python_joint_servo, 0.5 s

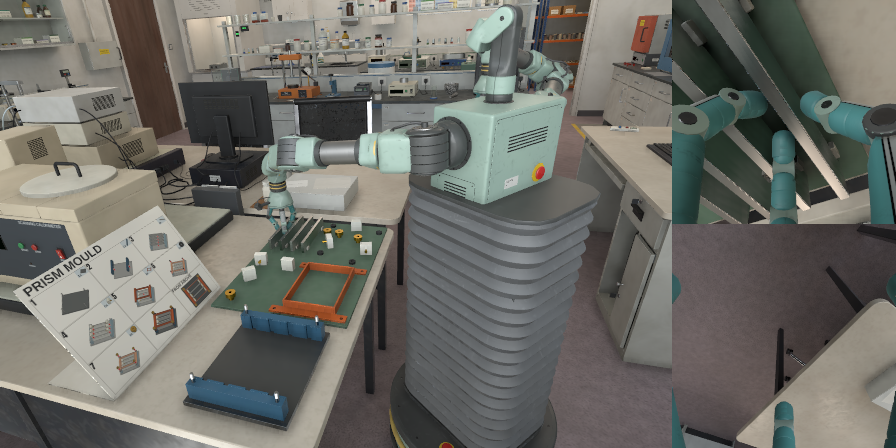R joints 106 66 -64 135 -114 148 154, 285 -301 372, 0 0 -100, 72 70 0, 142, tips 0 -82 147, 71 41 147, -71 41 147. L joints 85 33 -114 52 -98 79 34, 618 343 43, 0 0 -100, 77 64 -1, 28, tips 0 22 146, 19 -11 146, -19 -11 147. Torso joints 352. Base. Camera -598 861 692, 76 -47 -44, -55 -84 -6
right.servo_j([1.856, 1.152, -1.113, 2.352, -1.991, 2.577, 2.681])
right.gripper.move(0.142)
right.move_thumb(0.000, -0.082, 0.147)
right.move_index(0.071, 0.041, 0.147)
right.move_middle(-0.071, 0.041, 0.147)
left.servo_j([1.483, 0.574, -1.984, 0.904, -1.718, 1.375, 0.595])
left.gripper.move(0.028)
left.move_thumb(0.000, 0.022, 0.146)
left.move_index(0.019, -0.011, 0.146)
left.move_middle(-0.019, -0.011, 0.147)
torso.move(0.352)
base.move(0.000, 0.000, 0.000)

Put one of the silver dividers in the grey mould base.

left.servo_j([1.482, 0.574, -1.984, 0.905, -1.718, 1.373, 0.597])
left.gripper.move(0.017)
left.move_thumb(0.000, 0.017, 0.146)
left.move_index(0.015, -0.008, 0.147)
left.move_middle(-0.015, -0.008, 0.147)
